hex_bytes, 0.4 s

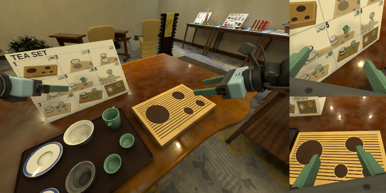R 215 227 312, -56 60 58, 69 -6 73, 70. L -349 223 313, 13 60 79, 98 4 -20, 105. Base. Head 0 41. Camera 1160, 0 66 75, 100 0 0

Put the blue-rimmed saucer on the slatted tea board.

8008008008008008005D38008008008008008000C672F886865800800
